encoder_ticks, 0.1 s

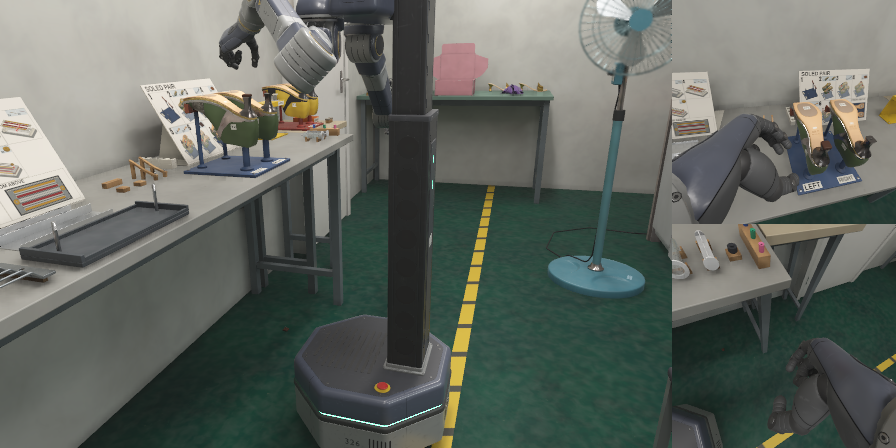R joints 101 42 -2 66 26 -106 -33, 91 -644 874, 4 47 -88, 61 -71 -35, 23, tips 16 21 106, 17 73 108, 6 44 74, -10 40 66, -21 39 60. L joints 103 87 -44 140 116 -69 64, 304 167 1183, 9 -62 -78, -99 -10 -3, 35, tips 14 -22 124, 24 -72 125, 7 -72 125, -10 -40 66, -21 -39 60. Torso joints 600. Base. Camera -371 1422 1203, 31 -89 -32, -95 -32 -3
3195,2521,2030,2799,2345,836,1671,23,16,21,106,17,73,108,6,44,74,-10,40,66,-21,39,60,3220,3033,1549,3640,3366,1267,2771,35,14,-22,124,24,-72,125,7,-72,125,-10,-40,66,-21,-39,60,600,0,0,2048

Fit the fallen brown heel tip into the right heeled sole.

3169,2523,2094,2760,2273,867,1674,23,16,21,106,17,73,108,6,43,73,-10,40,66,-21,39,60,3221,3032,1549,3640,3367,1267,2771,35,15,-22,124,24,-72,125,7,-72,125,-10,-40,66,-21,-39,60,600,0,0,2048
